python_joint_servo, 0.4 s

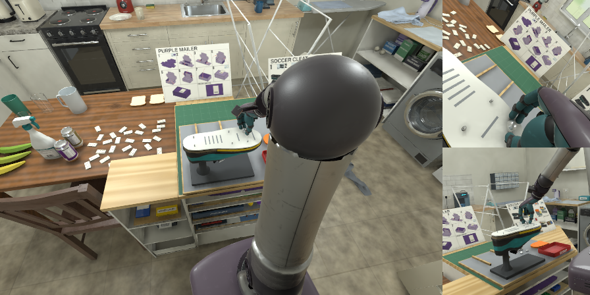R joints 9 13 -17 111 42 31 -60, 505 -126 231, -2 1 -100, 100 6 -1, 21, tips 15 29 124, 23 65 125, 6 65 125, -10 41 66, -22 39 59. Torso joints 751. Base. Camera 15 129 754, 62 -20 -76, -31 -95 0
arm.servo_j([0.154, 0.219, -0.303, 1.933, 0.740, 0.549, -1.047])
arm.gripper.move(0.021)
arm.move_thumb(0.015, 0.029, 0.124)
arm.move_index(0.023, 0.065, 0.125)
arm.move_middle(0.006, 0.065, 0.125)
arm.move_ring(-0.010, 0.041, 0.066)
arm.move_little(-0.022, 0.039, 0.059)
torso.move(0.751)
base.move(0.000, 0.000, 0.000)

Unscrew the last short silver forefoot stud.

arm.servo_j([-0.447, 0.220, -0.781, 1.991, 0.097, 0.362, 0.133])
arm.move_index(0.024, 0.065, 0.125)
arm.move_ring(-0.010, 0.041, 0.065)
arm.move_little(-0.021, 0.039, 0.059)
